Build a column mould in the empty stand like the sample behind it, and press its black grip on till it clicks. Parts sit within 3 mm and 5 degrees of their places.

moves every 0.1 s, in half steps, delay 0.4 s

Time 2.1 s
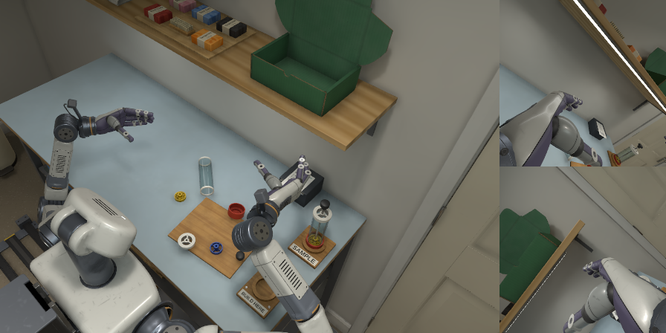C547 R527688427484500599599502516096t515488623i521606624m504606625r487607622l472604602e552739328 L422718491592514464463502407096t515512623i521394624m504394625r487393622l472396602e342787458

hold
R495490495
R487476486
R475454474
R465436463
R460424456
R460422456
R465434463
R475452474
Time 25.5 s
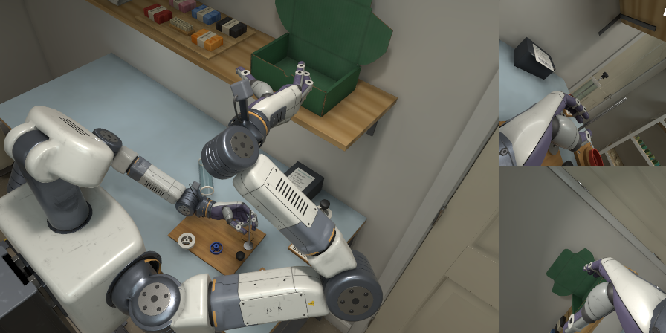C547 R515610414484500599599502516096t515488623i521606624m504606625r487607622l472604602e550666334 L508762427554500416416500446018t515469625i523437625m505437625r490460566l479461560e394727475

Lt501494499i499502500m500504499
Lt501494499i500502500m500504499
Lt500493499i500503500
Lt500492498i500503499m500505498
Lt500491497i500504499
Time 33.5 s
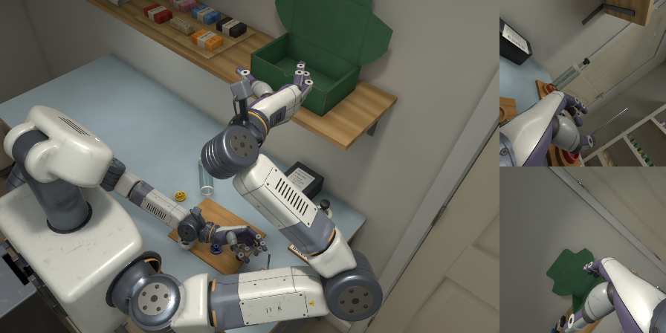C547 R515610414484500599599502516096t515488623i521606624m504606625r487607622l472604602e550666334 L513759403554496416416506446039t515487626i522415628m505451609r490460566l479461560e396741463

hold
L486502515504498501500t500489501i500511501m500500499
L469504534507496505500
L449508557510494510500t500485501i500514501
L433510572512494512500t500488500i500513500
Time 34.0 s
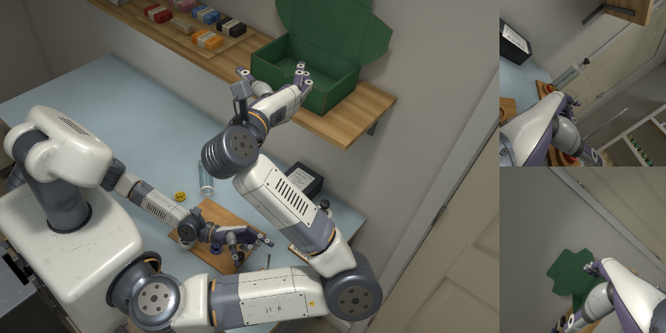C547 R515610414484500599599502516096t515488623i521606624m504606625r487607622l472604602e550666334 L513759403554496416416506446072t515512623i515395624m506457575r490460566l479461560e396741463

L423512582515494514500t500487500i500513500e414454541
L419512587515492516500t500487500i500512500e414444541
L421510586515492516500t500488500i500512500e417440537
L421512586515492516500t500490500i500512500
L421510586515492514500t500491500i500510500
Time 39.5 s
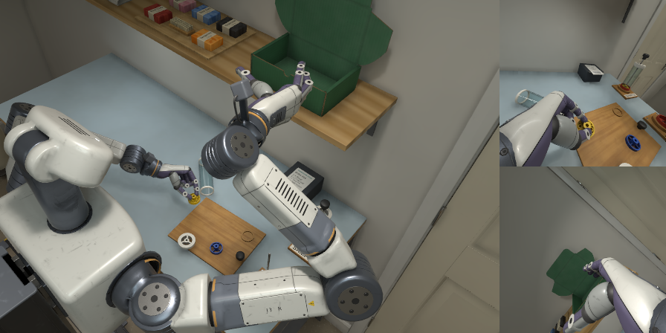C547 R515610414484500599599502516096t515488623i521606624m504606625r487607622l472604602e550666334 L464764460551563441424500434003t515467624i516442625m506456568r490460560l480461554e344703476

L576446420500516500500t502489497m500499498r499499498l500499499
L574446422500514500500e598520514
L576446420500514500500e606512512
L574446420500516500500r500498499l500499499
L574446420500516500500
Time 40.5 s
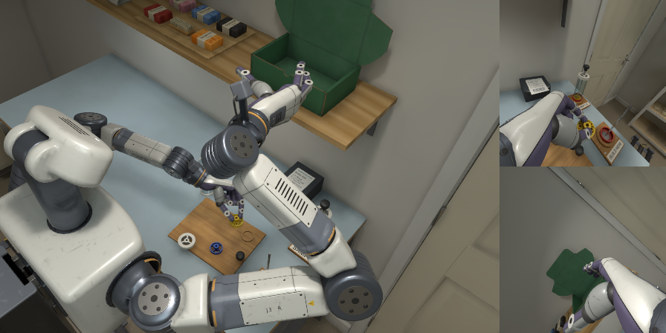C547 R515610414484500599599502516096t515488623i521606624m504606625r487607622l472604602e550666334 L500737420533563430410500457003t516466624i516441625m506455563r490457556l478458551e386715482

L547482431
L535500431
L524514441
L515514457
L508510478
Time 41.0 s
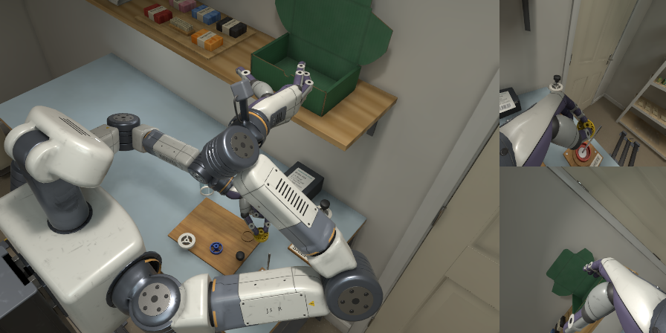C547 R515610414484500599599502516096t515488623i521606624m504606625r487607622l472604602e550666334 L517726401524563426405500469003t516466624i516441625m506455563r490457556l478458550e413711478

L503504491
hold
hold
hold
hold
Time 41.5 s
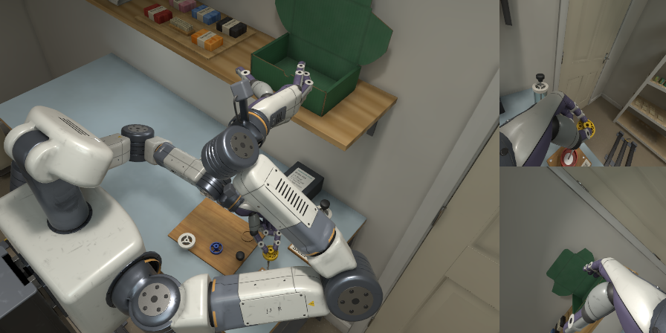C547 R515610414484500599599502516096t515488623i521606624m504606625r487607622l472604602e550666334 L522728390524563426405500469003t516466624i516441625m506455563r490457556l478458550e424716470

L498502502
L499502506502500502500
L499506506505500503500
L501508504
L500512500
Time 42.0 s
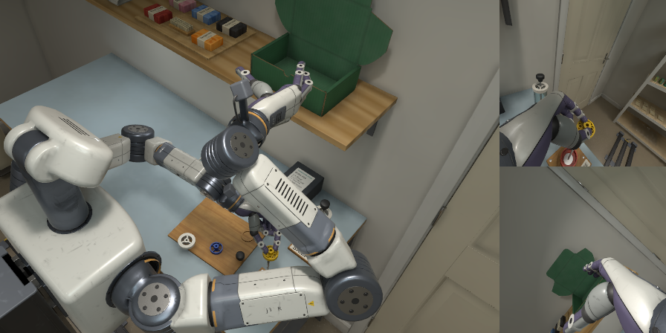C547 R515610414484500599599502516096t515488623i521606624m504606625r487607622l472604602e550666334 L522728390525563426405500469003t516466624i516441625m506455563r490457556l478458550e424716470

L500514500
L500514500e496500503
L500512500
L500512502
hold
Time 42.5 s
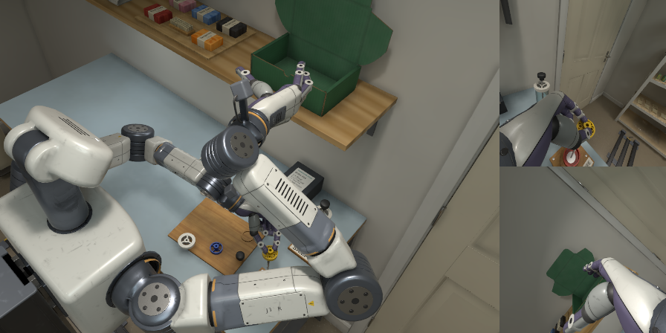C547 R515610414484500599599502516096t515488623i521606624m504606625r487607622l472604602e550666334 L522730391524565427405500469003t516466624i516441625m506455563r490457556l478458550e424715471

hold
L500500500
hold
hold
L500518500
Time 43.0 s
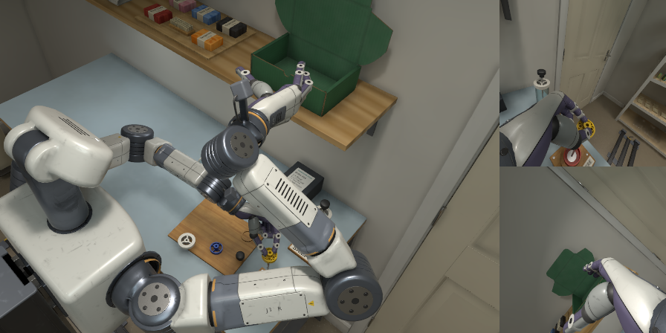C547 R515610414484500599599502516096t515488623i521606624m504606625r487607622l472604602e550666334 L522733391524565427405500469003t516466624i516441625m506455563r490457556l478458550e423716471

L500540500
L500566500
L500580500
L498588500
L498588500e483538483
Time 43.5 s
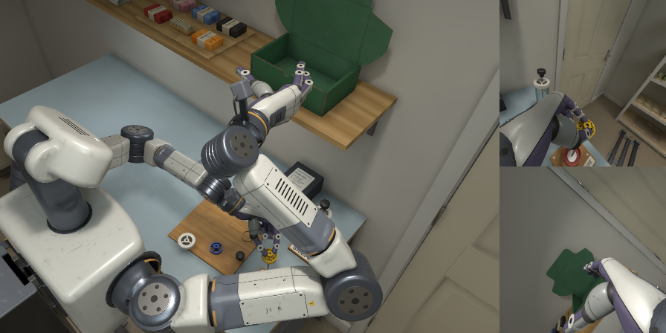C547 R515610414484500599599502516096t515488623i521606624m504606625r487607622l472604602e550666334 L522735391524565427405500469003t516466624i516441625m506455563r490457556l478458550e423717470

L500588500e485534482
L500586500e489532482
L500578500
L500564500
L500552500
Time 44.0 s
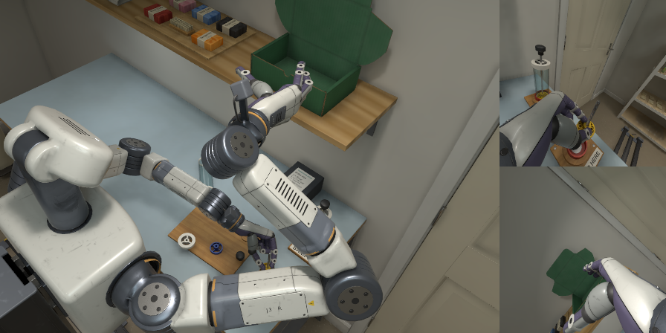C547 R515610414484500599599502516096t515488623i521606624m504606625r487607622l472604602e550666334 L521755391524565427405500469003t516466624i516441625m506455563r490457556l478458550e419727466

L500548500
L500542500
L500534500
L500522500
hold
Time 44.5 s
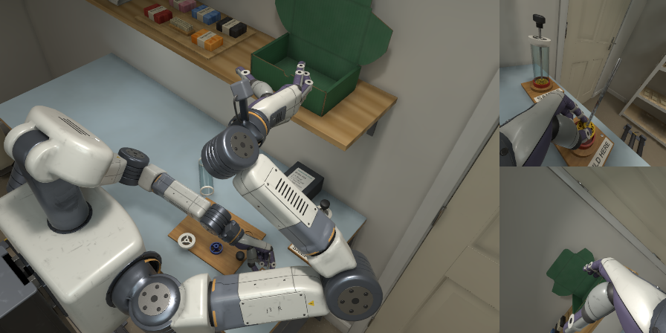C547 R515610414484500599599502516096t515488623i521606624m504606625r487607622l472604602e550666334 L521772391524565427405500469003t516466624i516441625m506455563r490457556l478458550e417733462

hold
hold
L500500500t502491497i501509497
L500498500t501496499i500504499
Lt500501500i500499500
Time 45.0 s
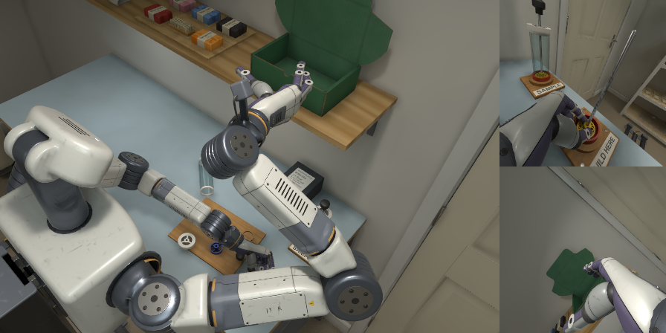C547 R515610414484500599599502516096t515488623i521606624m504606625r487607622l472604602e550666334 L521778391524565427405500469003t516466624i516441625m506455563r490457556l478458550e416736460

Lt500502500i500497500
Lt500504500i500496500
L500496502t500504500
L499482506t500502500i500497500m500500502r500501502l500501501
L495466517t499501500i499498500m500502504r500502504l500501503
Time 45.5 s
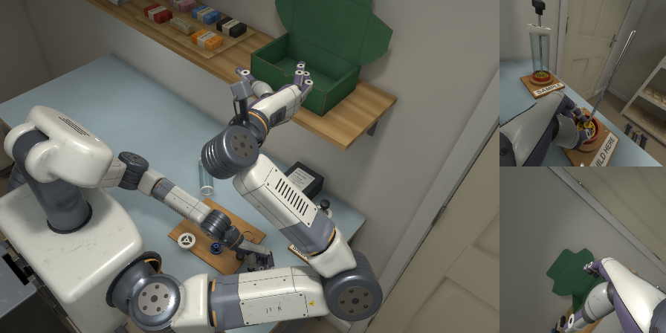C547 R515610414484500599599502516096t515488623i521606624m504606625r487607622l472604602e550666334 L521778391524565427405500469005t516468624i516440626m506455563r490457556l478458550e416736460

L485460545m500503506r500501503l501502506
L476462573i499499500m500500505r500501506e474440561
L468470587506502501500m500500504r500501505l500501502
L466476585513502502500m500500503r500500504l500500502
L463484581523504506500m500501503r500500502
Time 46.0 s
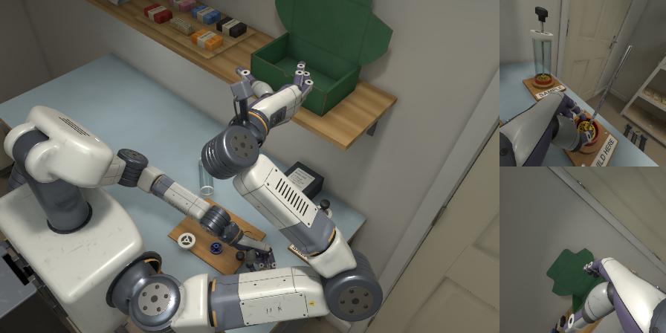C547 R515610414484500599599502516096t515488623i521606624m504606625r487607622l472604602e550666334 L521773393524565427405500469010t516471624i516435626m506456566r490459558l478459553e416734462

L461488582532506507500m500500502r500500502
L458490584536506508500m500500502l500500502
L454492589538506510500m500499502
L452492589538506510500r500500501e467434532
L455490591538506510500l501500501e466436528
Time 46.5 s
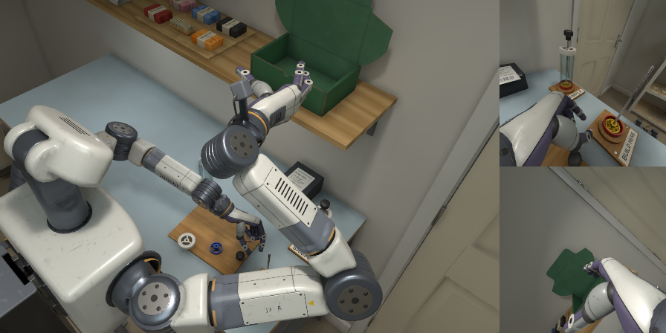C547 R515610414484500599599502516096t515488623i521606624m504606625r487607622l472604602e550666334 L512768414521573435405501470011t515471624i515434626m506458572r490459564l478461557e408720476

L454492589538504508500e466438524
L454492589538504508500e465448518
L454492589538506510500
L453492591538506510500
L453494591538506510500
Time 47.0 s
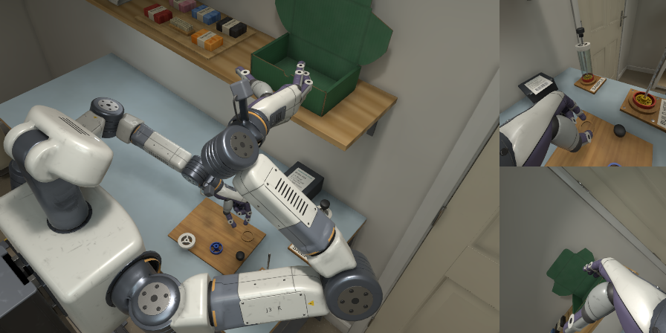C547 R515610414484500599599502516096t515488623i521606624m504606625r487607622l472604602e550666334 L501766437512591461403503475011t515471624i515434626m507457574r490460566l479461559e399704484

L452494589538504508500
L454494589538504508500e463466506
L454496589538506510500
L454494589538506510500
L455496591538504510500
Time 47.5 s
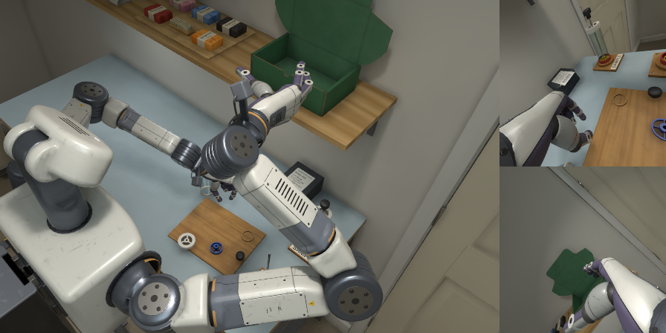C547 R515610414484500599599502516096t515488623i521606624m504606625r487607622l472604602e550666334 L489765461504600492402503481011t515471624i515434626m507457574r490460566l479461560e389693488

L456496587538504508500
L459498578534504506500
L467498558525504506500e473492498
L478498540517502505500e484492499
L491498520511502502500e498490500
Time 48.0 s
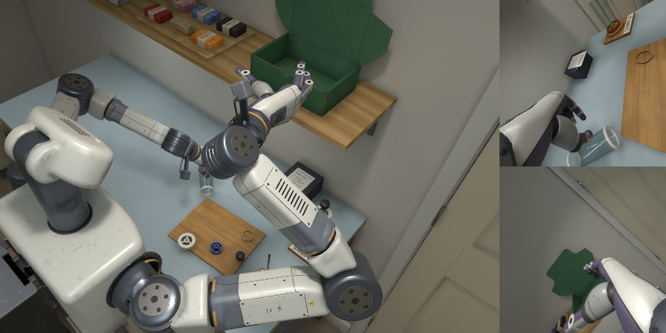C547 R515610414484500599599502516096t515488623i521606624m504606625r487607622l472604602e550666334 L477763484498597524401501485011t515471624i515434626m507457574r490460566l479461560e380686489

L497500509e500496500
L500502500
hold
hold
hold
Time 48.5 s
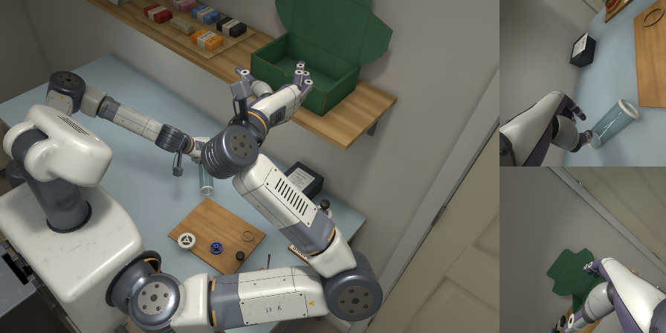C547 R515610414484500599599502516096t515488623i521606624m504606625r487607622l472604602e550665333 L471763496495591541401500488011t515471624i515434626m507457574r490460566l479461560e374684489

hold
L500514502t500512500i500489500
L499530506t500524500i500477500
L497548509t500523500i500477500
L498556511
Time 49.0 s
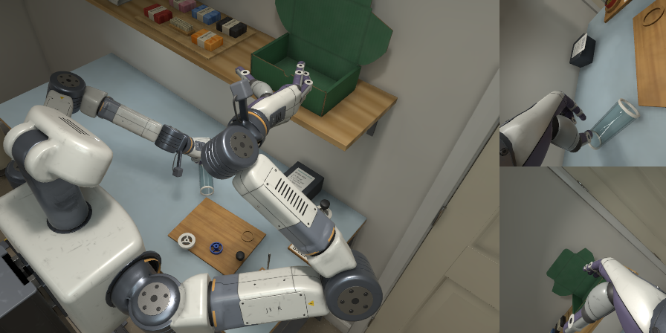C547 R515610414484500599599502516096t515488623i521606624m504606625r487607622l472604602e550666334 L471763496495591541401500488011t515471624i515434626m507457574r490460566l479461560e374685489

L498560511
L500558510
L500548510500498500500
L499534508
L499518504
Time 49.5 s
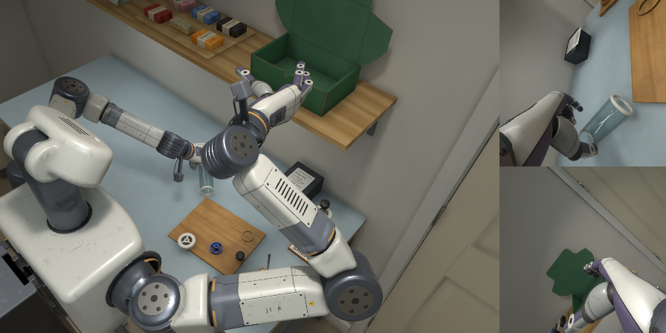C547 R515610414484500599599502516096t515488623i521606624m504606625r487607622l472604602e550666334 L470772498495591541401500488047t515496624i515410626m507457574r490460566l479461560e375689488

hold
hold
hold
L500500502t500487500i500510500
L500502502
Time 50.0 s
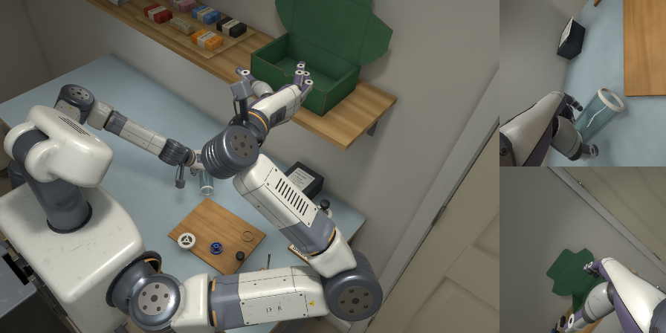C547 R515610414484500599599502516096t515488623i521606624m504606625r487607622l472604602e550666334 L470781500495591540401500487049t515497624i515410626m507457574r490460566l479461560e377695488

Lt500488500i500510500
Lt500501500i500501500
Lt500497500i500504500m500500499r500500499l500500499
Lt501490499i501511499m500500497r500500497l500500497
Lt501482497i501518497
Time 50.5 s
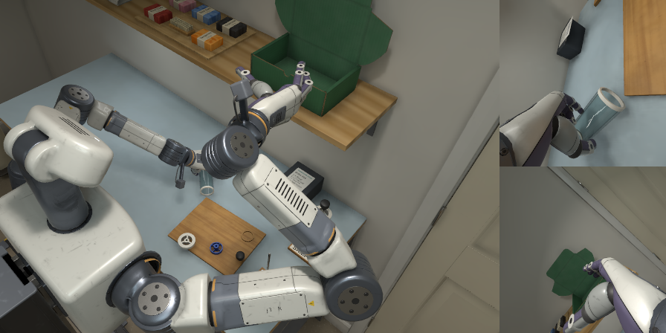C547 R515610414484500599599502516096t515488623i521606624m504606625r487607622l472604602e550666334 L470781500495591541401500487033t515486624i515419626m507457574r490460566l479461560e377695488

L500496500t500499500i500503500m500500501r500500501l500500501
L500480500t500493499i501509499m500500501r500500501l500500501e501480504
L500456500t501486498i502515497m500500498r500499498l500500498
L505428491t501483497i502518496r500500497
L510410478498500500500t501481496i502518496m500500497r500500497
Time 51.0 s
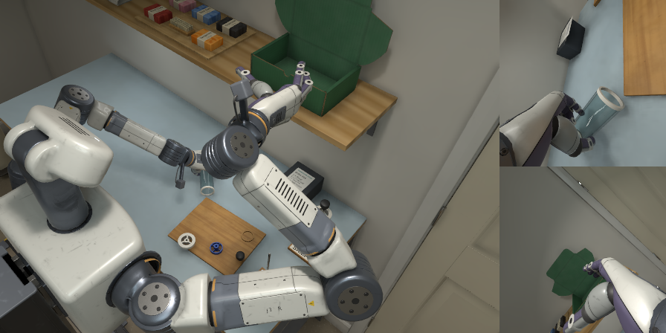C547 R515610414484500599599502516096t515488623i521606624m504606625r487607622l472604602e550666334 L470781500495591540401500487028t515482624i515423626m507457571r490460564l479461557e377696488

L516418463485498494500m500500497r500500497l501499498
L522440452472494491500m500500497l501499498
L528454438465492488500t501482497m500500497r500500497l501499498
L536452427463490488500e513484502
L537450419461490486500m500500497r499499497l500500498e514484502
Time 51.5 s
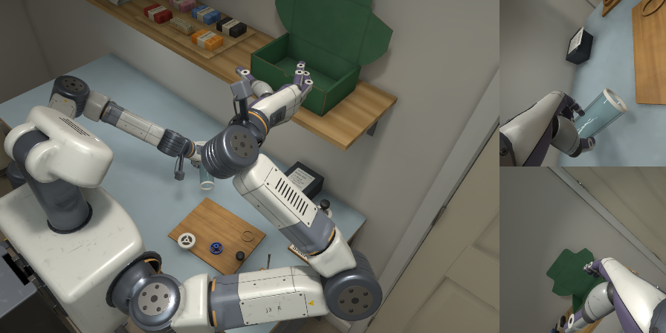C547 R515610414484500599599502516096t515488623i521606624m504606625r487607622l472604602e550666334 L472767497495592540401500487027t515483624i516425625m507457569r490459562l479461555e376688489

L538450416461492486500e516490501
L536452417461492486500e513494502
L537450419461490486500t501483497i501516497m500499498r500499499l500499499
L539450418461490486500
L537452419463492486500m500499499r500499499
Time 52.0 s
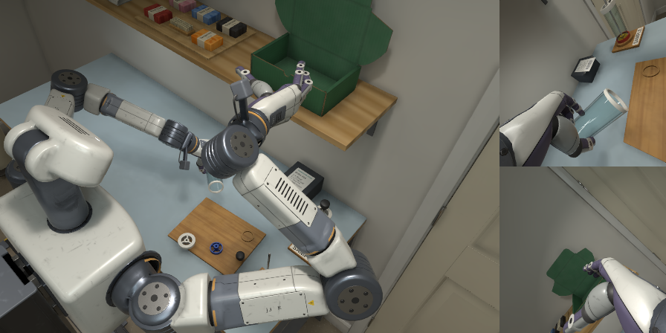C547 R515610414484500599599502516096t515488623i521606624m504606625r487607622l472604602e550666334 L479755479504599510402506479028t515483624i516425625m507457565r490459558l479459552e377683489

L536454417463492486500t501484497r500499499
L536454417461490486500i501515497e526508500
L536454417461490486500e528512499
L536454417461492486500
L536456417463492486500
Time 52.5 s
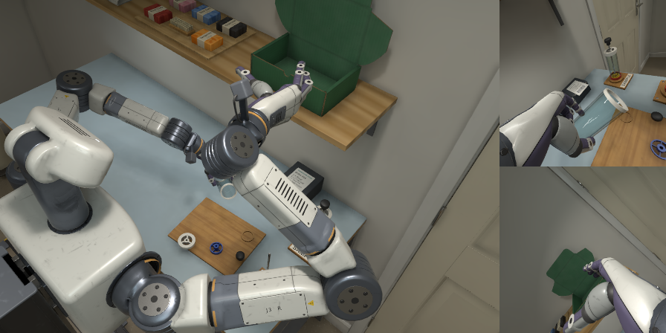C547 R515610414484500599599502516096t515488623i521606624m504606625r487607622l472604602e550666334 L489742457516596479405509469028t515483624i515424625m507455563r490458556l478458551e381683489

L536454417463492486500
L537454419463490486500t501485498i502514498
L536456417461490486500
L536456415461490486500e548554484
L536456413461492486500e553560477
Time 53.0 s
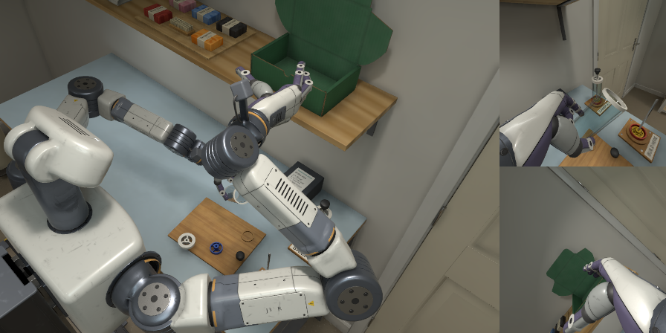C547 R515610414484500599599502516096t515488623i521606624m504606625r487607622l472604602e550666334 L499730435529582451409508459028t515483624i514424625m507455563r490457556l478458551e389688489

L536456417463492484500e554566470
L537460419463490486500t500487498i502514498e556574462
L537470423470492489500e562570457
L539482422478494492500i502513498e565562452
L542514426489498496500
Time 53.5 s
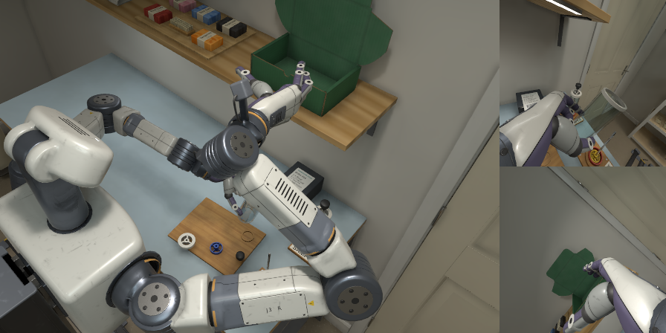C547 R515610414484500599599502516096t515488623i521606624m504606625r487607622l472604602e550666334 L509718413542559431413503450028t515483624i515424625m507455563r490457556l478458551e400700485

L541544432
L527584455
L511606482e484568464
L500620500e463568472
L496614503t502486498i501514498e463560472
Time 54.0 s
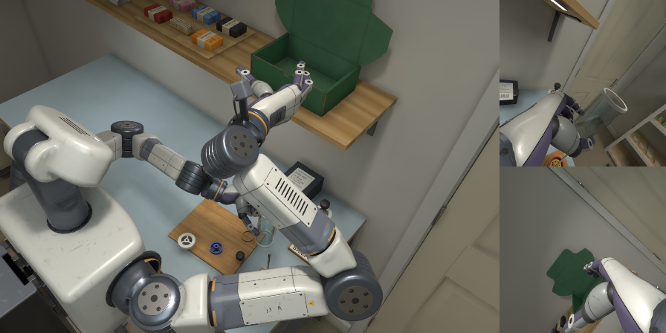C547 R515610414484500599599502516096t515488623i521606624m504606625r487607622l472604602e550666334 L519715394549541423416500446028t514483624i515424626m507455563r490457556l478458551e415716475

L498602502e469550473
L500590498502498502500e478538475
L502580498507498503500e486528480
L502574498507500505500t502488498i501513498e493524481
L500564500507500505500e495520483
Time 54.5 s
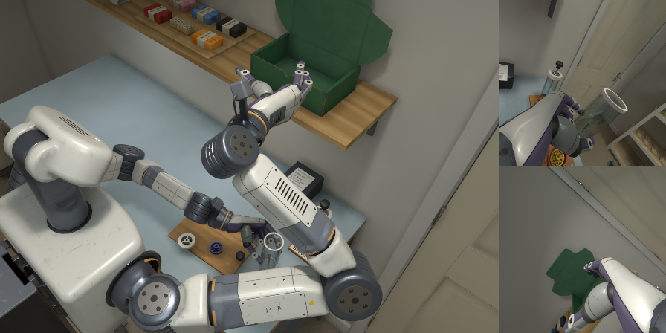C547 R515610414484500599599502516096t515488623i521606624m504606625r487607622l472604602e550666334 L521741390549541423416500446028t514483624i515424626m507455563r490457556l478458551e413732465

L500548500505500503500
L500526500i501512498
L500510500502500502500
Li502513498
hold
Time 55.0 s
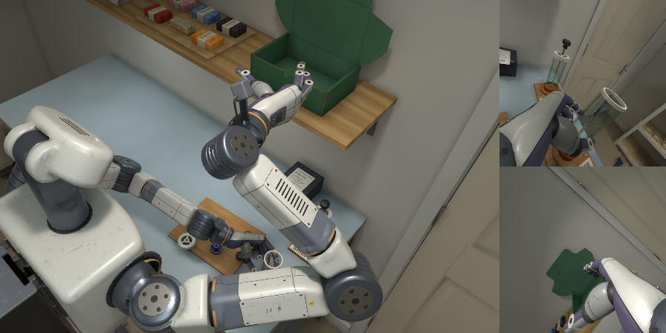C547 R515610414484500599599502516096t515488623i521606624m504606625r487607622l472604602e550666334 L522759390548546425416500446028t515483624i515424626m507455563r490457556l478458551e410740460

hold
L500500500497500496500t501487498i501514498
L501504496490500491500t501486498
L501508496488500492500
L502510498t501487498
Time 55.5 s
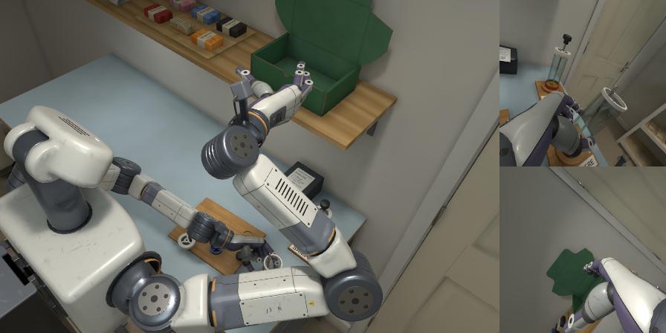C547 R515610414484500599599502516096t515488623i521606624m504606625r487607622l472604602e550666334 L522762390548547426416500446028t515483624i515424626m507455563r490457556l478458551e410740459

L502506498
L503504493t501488498i502512498
L505502491t501489498
L503504495495500497500
L499506504488500492500t501487498
